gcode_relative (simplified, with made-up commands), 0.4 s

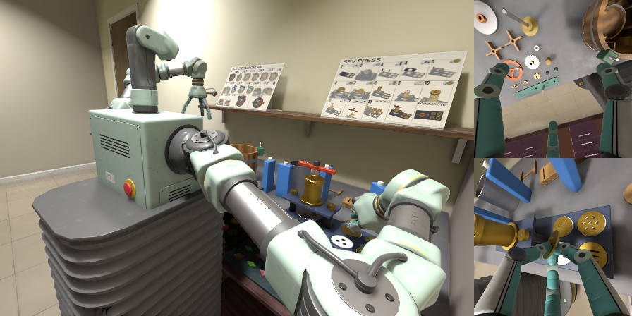R 318 -509 892, 64 37 -68, -45 -54 -72, 0, tips 0 -11 146, 5 3 146, -6 3 146. L 501 307 1095, 0 0 -100, 0 -100 0, 142, tips 0 82 147, 71 -41 147, -71 -41 147. Base. Camera -304 -548 1213, 77 57 -28, 60 -80 4

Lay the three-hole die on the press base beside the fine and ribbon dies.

T1 G91 G1 X-26.1 Y-0.8 Z-19.0 A9.1 B-0.1 C-2.8 S0.0
